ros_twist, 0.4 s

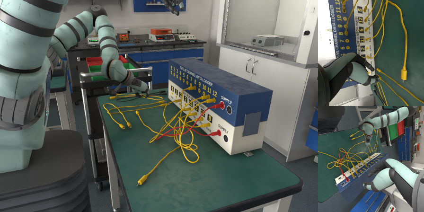R 504 -98 452, 45 -38 -80, 0 90 -43, 9, tips 13 24 104, 13 54 105, 5 37 63. L 476 205 93, 27 57 -77, -90 43 0, 8, tips 13 -25 104, 13 -54 105, 5 -37 62. Base. Camera 218 -733 458, 31 87 -39, 94 -34 -1

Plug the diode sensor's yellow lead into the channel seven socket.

right_twist: {linear: {x: 0.000, y: -0.001, z: 0.000}, angular: {x: 0.00, y: 0.00, z: 0.00}}
right_gripper: {position: 0.009}
right_thumb: {thumb_x: 0.000, thumb_y: 0.000, thumb_z: 0.000}
right_index: {index_x: 0.000, index_y: 0.000, index_z: 0.000}
right_middle: {middle_x: 0.000, middle_y: 0.000, middle_z: 0.000}
left_twist: {linear: {x: -0.047, y: 0.004, z: -0.060}, angular: {x: 0.04, y: 0.02, z: 0.68}}
left_gripper: {position: 0.008}
left_thumb: {thumb_x: 0.000, thumb_y: 0.000, thumb_z: 0.000}
left_index: {index_x: 0.000, index_y: 0.000, index_z: 0.000}
left_middle: {middle_x: 0.000, middle_y: 0.000, middle_z: 0.000}
cmd_vel: {linear: {x: 0.000, y: 0.000}, angular: {z: 0.000}}
